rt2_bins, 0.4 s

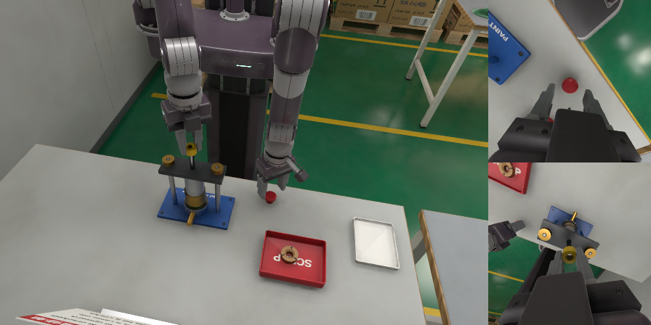R 399 -6 1073, -1 0 -100, 58 -82 0, 26. L 319 195 877, 0 0 -100, -64 77 0, 56. Base. Camera 935 196 1596, -69 -10 -71, -18 98 5

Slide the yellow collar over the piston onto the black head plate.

0 127 128 117 128 128 128 255 127 128 107 128 128 128 102 128 128 128
